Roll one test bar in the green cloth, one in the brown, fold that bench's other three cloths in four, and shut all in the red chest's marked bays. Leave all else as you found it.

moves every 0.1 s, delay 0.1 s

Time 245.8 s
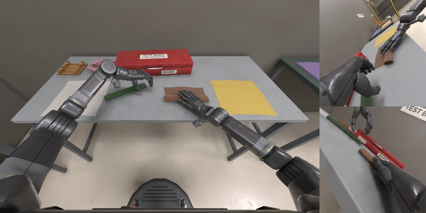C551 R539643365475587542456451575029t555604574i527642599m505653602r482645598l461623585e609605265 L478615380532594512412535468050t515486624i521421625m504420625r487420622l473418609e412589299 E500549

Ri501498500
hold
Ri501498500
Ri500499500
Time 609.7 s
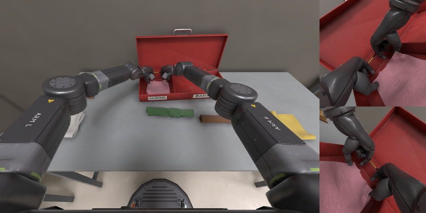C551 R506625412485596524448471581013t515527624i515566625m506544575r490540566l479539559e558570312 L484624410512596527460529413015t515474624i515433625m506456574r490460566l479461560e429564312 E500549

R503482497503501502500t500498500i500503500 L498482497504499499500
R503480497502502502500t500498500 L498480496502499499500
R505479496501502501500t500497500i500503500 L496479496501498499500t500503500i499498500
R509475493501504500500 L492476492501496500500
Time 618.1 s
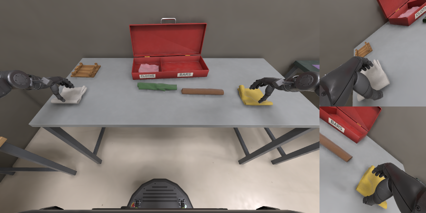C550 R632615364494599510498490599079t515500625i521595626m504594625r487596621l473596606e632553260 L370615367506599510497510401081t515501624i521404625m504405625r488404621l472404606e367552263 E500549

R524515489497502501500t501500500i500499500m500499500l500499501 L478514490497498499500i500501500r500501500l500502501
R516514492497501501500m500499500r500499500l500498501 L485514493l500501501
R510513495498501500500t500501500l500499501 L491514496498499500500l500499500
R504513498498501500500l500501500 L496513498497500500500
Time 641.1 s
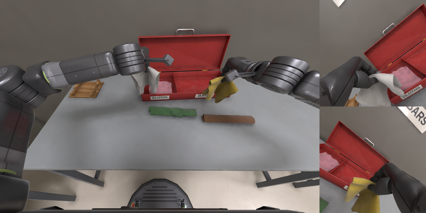C550 R566578353498591541496459591000t514537626i520552626m503552627r487547621l472548609e631553263 L484574365500591541500541409000t515462626i523448626m504449627r487453622l473451609e406552306 E500549

hold
hold
hold
hold
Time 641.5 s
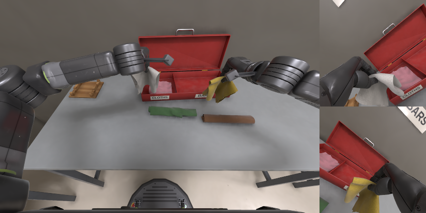C550 R566578353498591541496459591000t514537626i520552626m503552627r487547621l472548609e631553263 L484574365500591541500541409000t515462626i523448626m504449627r487453622l473451609e406552306 E500549

hold
hold
hold
hold
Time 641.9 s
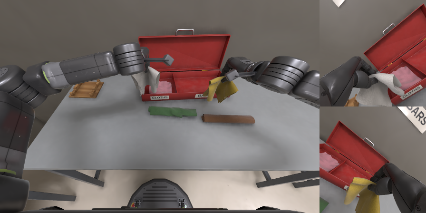C550 R566578353498591541496459591000t514537626i520552626m503552627r487547621l472548609e631553263 L484574365500591541500541409000t515462626i523448626m504449627r487453622l473451609e406552306 E500549

hold
hold
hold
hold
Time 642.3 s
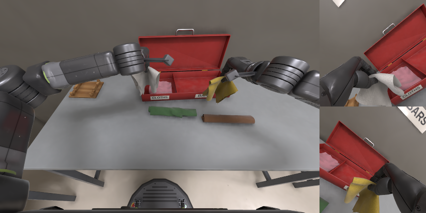C550 R566578353498591541496459591000t514537626i520552626m503552627r487547621l472548609e631553263 L484574365500591541500541409000t515462626i523448626m504449627r487453622l473451609e406552306 E500549

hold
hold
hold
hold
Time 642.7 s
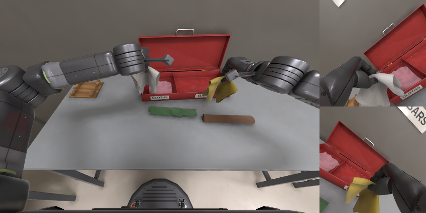C550 R566578353498591541496459591000t514537626i520552626m503552627r487547621l472548609e631553263 L484574365500591541500541409000t515462626i523448626m504449627r487453622l473451609e406552306 E500549

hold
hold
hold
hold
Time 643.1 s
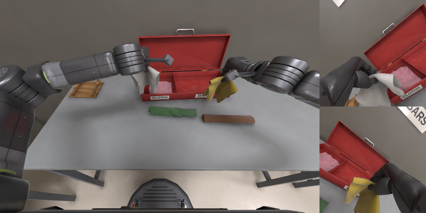C550 R566578353498591541496459591000t514537626i520552626m503552627r487547621l472548609e631553263 L484574365500591541500541409000t515462626i523448626m504449627r487453622l473451609e406552306 E500549

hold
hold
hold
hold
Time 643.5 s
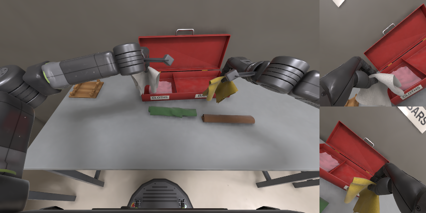C550 R566578353498591541496459591000t514537626i520552626m503552627r487547621l472548609e631553263 L484574365500591541500541409000t515462626i523448626m504449627r487453622l473451609e406552306 E500549

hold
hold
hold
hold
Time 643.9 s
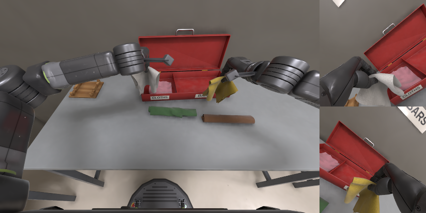C550 R566578353498591541496459591000t514537626i520552626m503552627r487547621l472548609e631553263 L484574365500591541500541409000t515462626i523448626m504449627r487453622l473451609e406552306 E500549

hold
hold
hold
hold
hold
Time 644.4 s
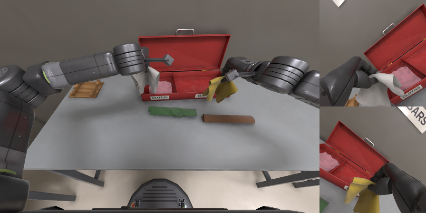C550 R566578353498591541496459591000t514537626i520552626m503552627r487547621l472548609e631553263 L484574365500591541500541409000t515462626i523448626m504449627r487453622l473451609e406552306 E500549

L504501499
L509504499
L516509500499499500500
L522513500
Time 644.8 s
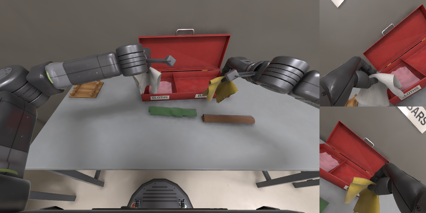C550 R566578353498591541496459591000t514537626i520552626m503552627r487547621l472548609e631553263 L486575365500591541500541409000t515462626i523448626m504449627r487453622l473451609e408553307 E500549

L524516501499499500500
L523518501499499500500
L519519502499499500500e520507506
L514519503499500500500
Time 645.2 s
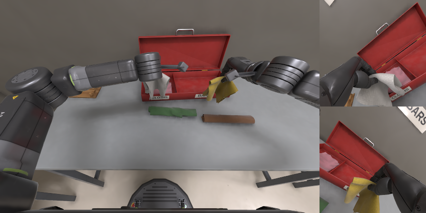C550 R566578353498591541496459591000t514537626i520552626m503552627r487547621l472548609e631553263 L496583366500592539501539408000t515462626i523448626m504449627r487453622l473451609e418557310 E500549

L507520506498500500500
L502521510
L500521514498500499500
L500521517498500499500
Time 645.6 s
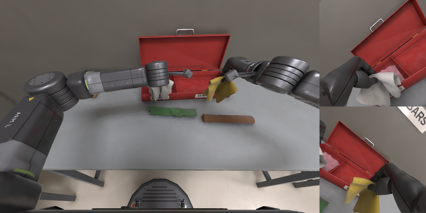C550 R566578353498591541496459591000t514537626i520552626m503552627r487547621l472548609e631553263 L500592369499593536501536407000t515462626i523448626m504449627r487453622l473451609e423561312 E500549

L499519517498500500500
L499518517497500500500e506504501
L499516517497501499500
L498514518498500499500
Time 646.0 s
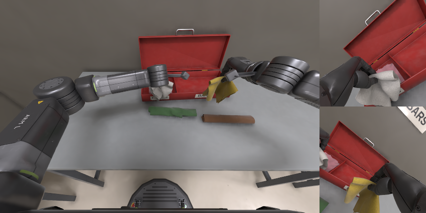C551 R566578353498591541496459591000t514537626i520552626m503552627r487547621l472548609e631553263 L500601377499595532502532405000t515462626i523448626m504449627r487453622l473451609e425564312 E500549

L497514518497500500500
L497513517497500500500
L498512518498500500500
L498512518498500500500
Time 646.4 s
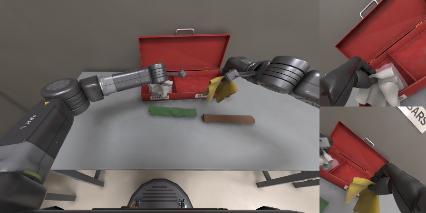C551 R566578353498591541496459591000t514537626i520552626m503552627r487547621l472548609e631553263 L500608385499596528502528404000t515462626i523448626m504449627r487453622l473451609e429566312 E500549

L498511518498500499500
L497510518498500499500
L498507514498500500500
L498504509499500500500
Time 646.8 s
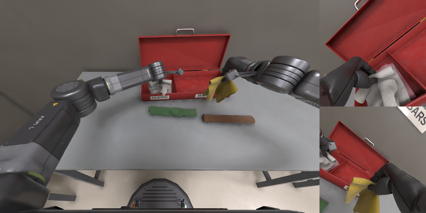C551 R566578353498591541496459591000t514537626i520552626m503552627r487547621l472548609e631553263 L499613393500597524502524403000t515462626i523448626m504449627r487453622l473451609e434568312 E500549

L499501504
L499500501
Le502496501
hold
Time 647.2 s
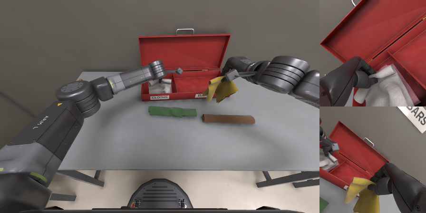C551 R566578353498591541496459591000t514537626i520552626m503552627r487547621l472548609e631553263 L499615396500597523501523403000t515462626i523448626m504449627r487453622l473451609e436569312 E500549

hold
hold
hold
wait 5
L499499502499500500500
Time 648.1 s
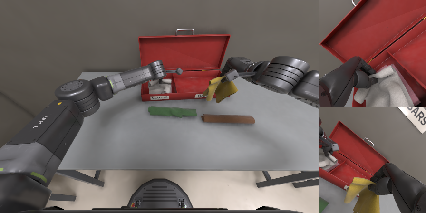C551 R566578353498591541496459591000t514537626i520552626m503552627r487547621l472548609e631553263 L499615396500597523502523403000t515462626i523448626m504449627r487453622l473451609e436568313 E500549

L500500505497500500500
L501501510495500500500
L501502513494500500500
L500501515494500500500
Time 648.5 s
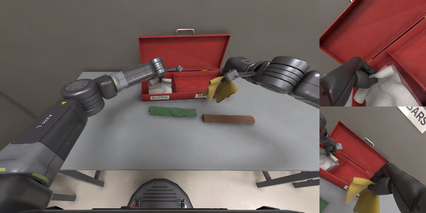C551 R566578353498591541496459591000t514537626i520552626m503552627r487547621l472548609e631553263 L499616400499599517502517402000t515462626i523448626m504449627r487453622l473451609e440567313 E500549

L500501515495500499500
L500501512496500499500
L500500507497500500500
hold
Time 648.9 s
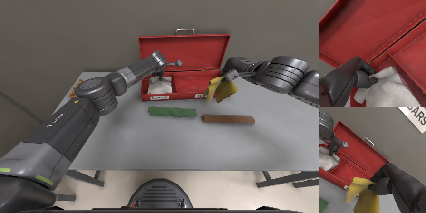C551 R566578353498591541496459591000t514537626i520552626m503552627r487547621l472548609e631553263 L500617405500600509502509400000t515462626i523448626m504449627r487453622l473451609e451566313 E500549

hold
L498499499
hold
hold
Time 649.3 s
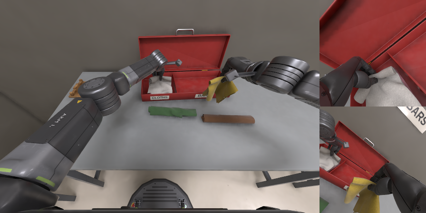C551 R566578353498591541496459591000t514537626i520552626m503552627r487547621l472548609e631553263 L500617406500600509502509400000t515462626i523448626m504449627r487453622l473451609e454565312 E500549

hold
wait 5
L499499501503500500500t502476491i497512495m500508496r500499500
L499499504507500500500t501483494i498508497m500505497r500498500l500498500
L498499506510500500500t500497498i499495500m500496499r500492500l499492500
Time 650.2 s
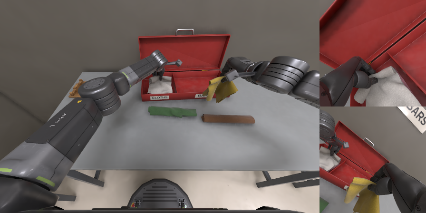C551 R566578353498591541496459591000t514537626i520552626m503552627r487547621l472548609e631553263 L500617406500599511501511401000t515462626i522448626m504449626r487453622l473451609e454566312 E500549

L499499507512500500500t500497499i500500499m501498499r500495500l499495500
L499498507515500500500t500503499i499494499m501493499r500492500l500492500
L499498506516500500500t500501499i499499498m500497499r500497500l500497500
L499499504515500500500t500507499i499494498m500493499r500493500l500493500
